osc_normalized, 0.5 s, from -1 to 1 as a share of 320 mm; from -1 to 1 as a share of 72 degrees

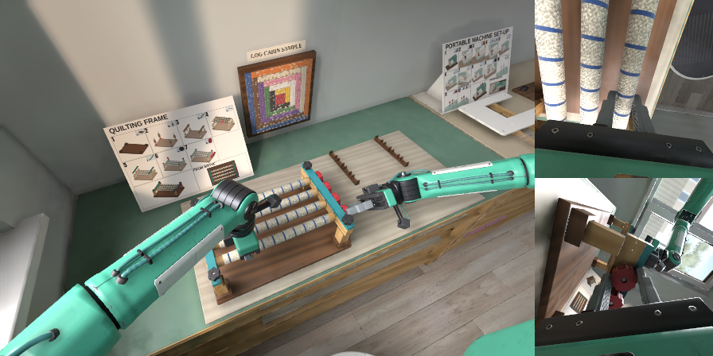R 458 -296 114, 34 94 -1, -54 20 82, 38. L 561 -14 118, 0 1 -100, -94 34 1, 24. Base. Camera 296 112 709, 52 -42 -75, -67 -74 -5

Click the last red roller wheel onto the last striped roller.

[0.002, 0.009, -0.001, 0.000, 0.000, 0.000, 0.49, -0.002, -0.006, -0.001, 0.000, 0.000, 0.000, 1.00, 0.000, 0.000, 0.000]
